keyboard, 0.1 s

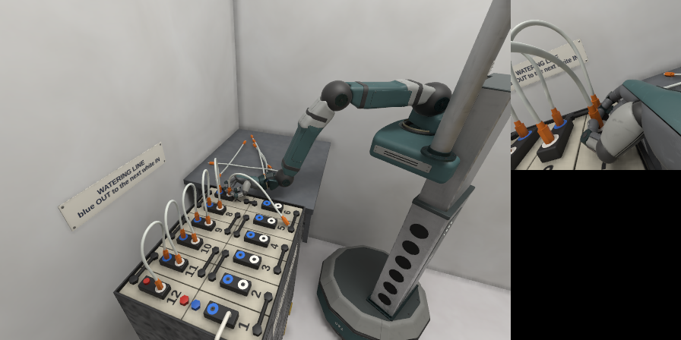R -113 596 744, -69 39 -61, -71 -19 68, 0, tips 23 38 103, 19 59 108, 6 45 63. Base. Camera 1479, 0 54 84, 100 1 0

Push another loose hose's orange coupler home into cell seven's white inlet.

> a1 r3
